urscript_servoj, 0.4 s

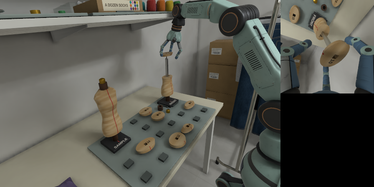R joints 17 18 55 11 80 -25, 577 -123 383, 30 5 -95, 94 15 31, 96, tips 0 -52 147, 53 25 147, -52 25 146. Torso joints 156. Base. Camera -63 650 569, 72 -55 -41, -64 -76 -10
servoj([0.2913, 0.3187, 0.9632, 0.1934, 1.3901, -0.4398])
rq_move(82)
set_thumb([0.000, -0.052, 0.147])
set_index([0.053, 0.025, 0.147])
set_middle([-0.052, 0.025, 0.146])
set_torso([0.156])
set_base([0.000, 0.000, 0.0000])

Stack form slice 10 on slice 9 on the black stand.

servoj([0.2900, 0.2978, 1.0830, 0.2039, 1.2872, -0.4591])
rq_move(109)
set_index([0.039, 0.022, 0.147])
set_middle([-0.038, 0.022, 0.146])
